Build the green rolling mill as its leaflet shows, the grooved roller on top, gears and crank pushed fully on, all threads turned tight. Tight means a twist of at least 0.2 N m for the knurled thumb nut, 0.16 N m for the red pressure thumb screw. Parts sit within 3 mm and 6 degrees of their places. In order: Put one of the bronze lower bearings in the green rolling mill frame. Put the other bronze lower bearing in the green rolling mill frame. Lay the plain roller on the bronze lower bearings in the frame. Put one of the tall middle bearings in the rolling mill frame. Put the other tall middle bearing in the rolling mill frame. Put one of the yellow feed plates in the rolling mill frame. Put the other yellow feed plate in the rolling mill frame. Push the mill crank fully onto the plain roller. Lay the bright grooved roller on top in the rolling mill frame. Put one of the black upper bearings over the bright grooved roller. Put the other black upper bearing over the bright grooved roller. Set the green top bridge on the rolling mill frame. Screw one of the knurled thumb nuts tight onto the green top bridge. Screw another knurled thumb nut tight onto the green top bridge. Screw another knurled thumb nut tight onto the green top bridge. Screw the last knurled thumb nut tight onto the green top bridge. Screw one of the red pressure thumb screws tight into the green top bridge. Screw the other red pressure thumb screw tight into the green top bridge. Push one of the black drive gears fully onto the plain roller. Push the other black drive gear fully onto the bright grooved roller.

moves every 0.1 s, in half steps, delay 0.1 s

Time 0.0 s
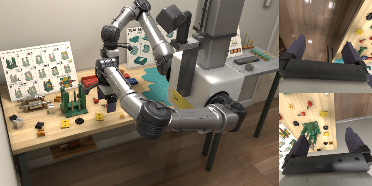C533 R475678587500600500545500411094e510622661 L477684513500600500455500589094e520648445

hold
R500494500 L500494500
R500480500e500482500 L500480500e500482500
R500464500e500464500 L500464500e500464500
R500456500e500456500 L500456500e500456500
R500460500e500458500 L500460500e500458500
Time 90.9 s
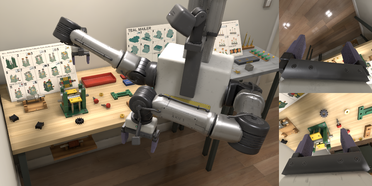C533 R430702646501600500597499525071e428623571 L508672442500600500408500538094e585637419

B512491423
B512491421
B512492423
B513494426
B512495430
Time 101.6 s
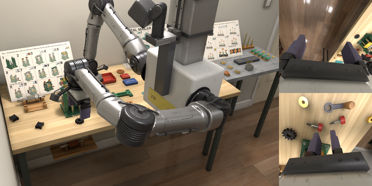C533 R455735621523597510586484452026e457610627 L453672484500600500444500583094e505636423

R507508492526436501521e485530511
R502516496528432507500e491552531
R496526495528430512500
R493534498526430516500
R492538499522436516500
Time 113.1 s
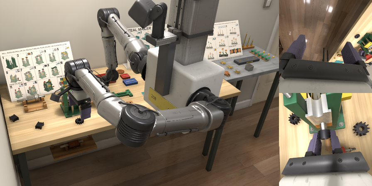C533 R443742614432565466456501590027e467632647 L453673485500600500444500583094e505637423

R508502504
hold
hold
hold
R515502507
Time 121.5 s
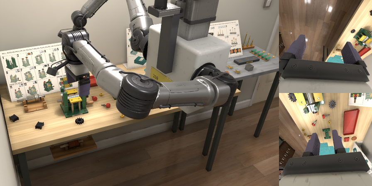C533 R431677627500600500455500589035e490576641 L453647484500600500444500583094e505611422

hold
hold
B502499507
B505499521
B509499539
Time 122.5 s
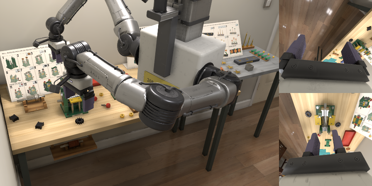C533 R404676593500600500436500577035e462576623 L458646459500600500427500568094e521611411

B509497541
B505497524
hold
hold
hold
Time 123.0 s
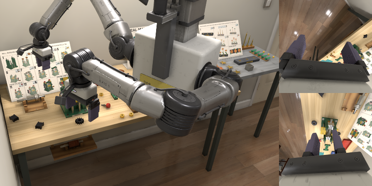C533 R394676575500600500428500570035e446575608 L462646448500600500420500560094e532611406

hold
hold
R493516510500502500500
R481536521500506500500
R469558535500508500500
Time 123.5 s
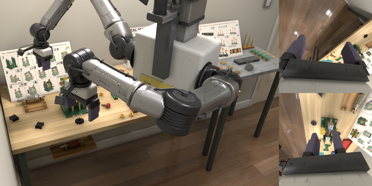C533 R393679577500600500429500571035e446576609 L462646448500600500420500560094e531611407

R460574547500510500523
R456584552500512500500
R453588554500514500500
R451590555501514502500
R451588555501514502500
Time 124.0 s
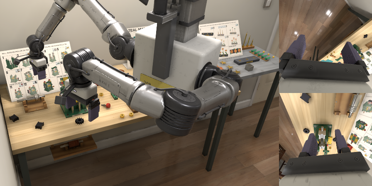C533 R382700590501600499438501578051e434591611 L462646448500600500420500560094e531611407

R451590555501514502500
R451590555501514502500
R451588555501514502500
R451588555500514500500
R454584553500512500500
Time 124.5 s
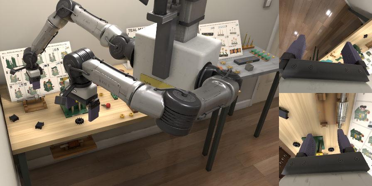C533 R368724605501600500448500586058e423614611 L462646448500600500420500560094e531611407

R458578548501512502500
R467560536501510502500
R478540524501506502500
R488520514
hold
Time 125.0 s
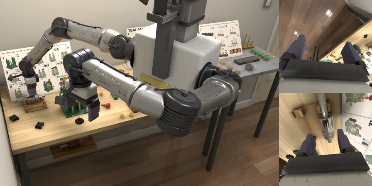C533 R360741615501600500455500589058e417636605 L462646448500600500420500560094e531611407

hold
hold
R498518501
R500536503
R501546502
R498546504
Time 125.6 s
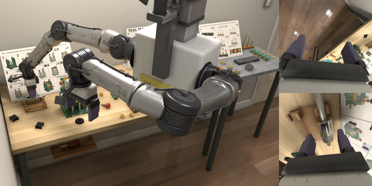C533 R359745616500600500455500590058e416640604 L462646448500600500420500560094e531611407

R498538504
R500528500
R500514500
R500504500
hold
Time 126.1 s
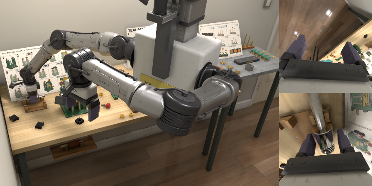C533 R359754616501600500455500590058e415650600 L462646448500600500420500560094e531611407

R498498501498500501471
hold
R500500500
hold
hold
hold
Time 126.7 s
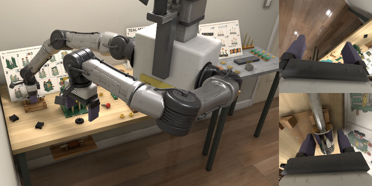C533 R359754616500600500455500590058e415649601 L462646448500600500420500560094e531611407

hold
hold
hold
hold
hold
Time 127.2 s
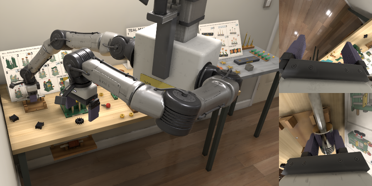C533 R359754616500600499456500590039e415649601 L462646448500600500420500560094e531611407

hold
R500478500
R504456499
R520432497
R542414494
R563406488
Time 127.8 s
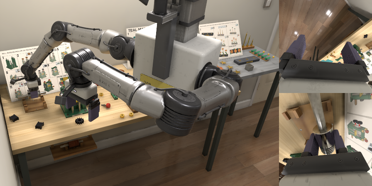C533 R363744615500600500455500590039e416640604 L462646448500600500420500560094e531611407

R574402486e539380536
R580400484
R581402483
R583402482
R585404480
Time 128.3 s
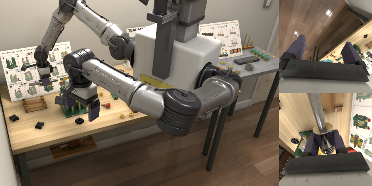C533 R384719611499600500455500589039e427607612 L462646448500600500420500560094e531611407

R592416480
R601436479
R608476478502500499500
R605512478
R583534482
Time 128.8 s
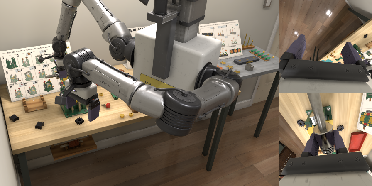C533 R411705605499600500455499589039e437582607 L462646448500600500420500560094e531611407

R555542487
R530548493
R515550497
R506546501
R501538502
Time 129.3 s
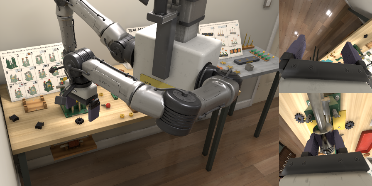C533 R422719603500600500456500590039e423590596 L462646448500600500420500560094e531611407

R498520501
hold
hold
hold
R500496500
R498500501
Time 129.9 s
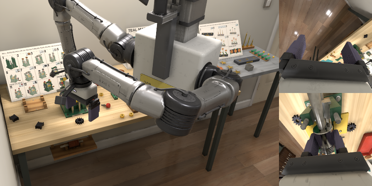C533 R422724603500600500455500590039e419596595 L462646448500600500420500560094e531611407

R496504501499498498500
R497506502
R498506501
R500506500
R499506498
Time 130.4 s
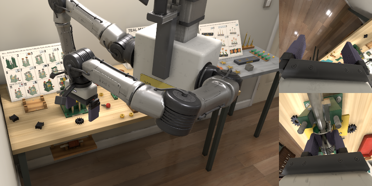C533 R421726603501600500455500589039e418598596 L462646448500600500420500560094e531611407

R498506501
R498506501
R498506501
R500506500
R500506500
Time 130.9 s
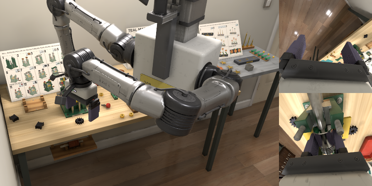C533 R421729603501600500455500589039e417601596 L462646448500600500420500560094e531611407

hold
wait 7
R500500500500500500510
R500500500500500500508
R500498500500500500500
hold
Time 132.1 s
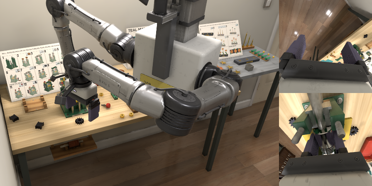C533 R421731603500600500455500589039e416603596 L462646448500600500420500560094e531611407

R500500500
hold
R500492500
R500472500
R499450498500498500500
